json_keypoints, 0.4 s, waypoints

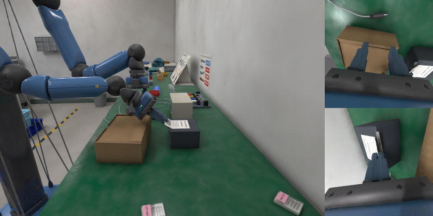R 683 124 95, 74 28 -62, -57 -22 -79, 1. L 538 193 120, 7 -16 -98, 96 29 2, 44. Base. Camera 912 -492 381, -34 88 -34, 94 35 -1
{"right": {"points": [594.9, 90.9, 169.1, 689.3, 126.8, 103.5, 677.3, 122.1, 86.9]}, "left": {"points": [529.0, 212.2, 238.0, 568.3, 202.4, 120.6, 507.0, 183.7, 119.1]}, "base": [0.0, 0.0, 0.000]}

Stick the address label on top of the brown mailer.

{"right": {"points": [548.8, 73.3, 219.8, 642.4, 109.2, 153.1, 630.6, 104.6, 137.3]}, "left": {"points": [527.5, 211.5, 238.8, 567.5, 202.4, 121.5, 506.4, 183.0, 119.7]}, "base": [-0.2, -0.2, -0.001]}
